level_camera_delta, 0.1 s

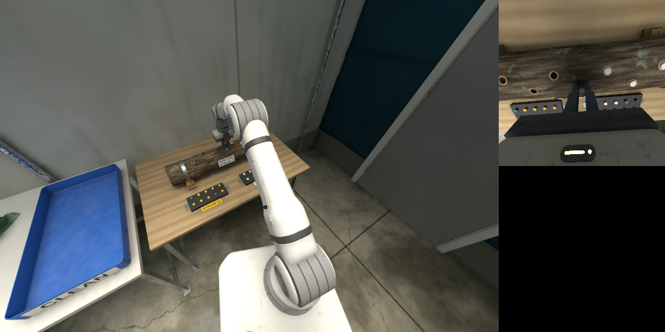R -133 637 714, 0 100 0, 86 0 50, 11. Camera 793, 0 75 67, 100 0 0

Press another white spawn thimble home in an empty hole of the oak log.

R500503500500500500515
